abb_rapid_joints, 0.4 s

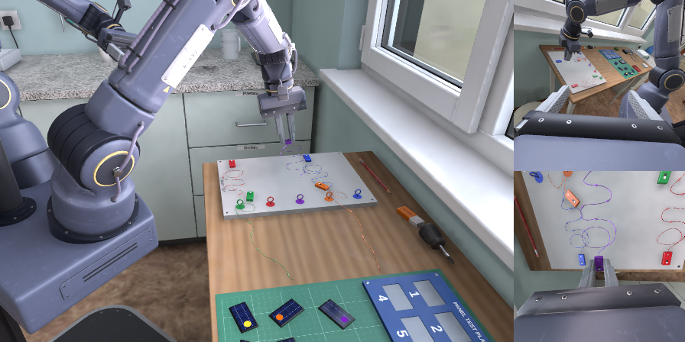R joints 6 37 8 90 -42 56 -21, 532 -274 78, 8 -16 -98, -70 70 -17, 15. L joints -4 15 -8 115 54 70 73, 378 52 249, -4 -93 -37, -95 -7 29, 110. Torso joints 482. Camera -228 -743 500, 69 51 -50, 60 -80 0
T_ROB_R: MoveAbsJ [6.4,36.8,7.6,89.8,-41.8,56.1,-21.2], vmax, fine, tool0;
T_ROB_R: g_MoveTo 14.8;
T_ROB_L: MoveAbsJ [-4.1,15.1,-7.7,115.0,54.2,69.7,73.3], vmax, fine, tool0;
T_ROB_L: g_MoveTo 110.0;
Set_torso [481.6];

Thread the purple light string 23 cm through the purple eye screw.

T_ROB_R: MoveAbsJ [11.6,37.5,9.7,93.0,-38.7,47.5,-24.2], vmax, fine, tool0;
T_ROB_R: g_MoveTo 0.0;
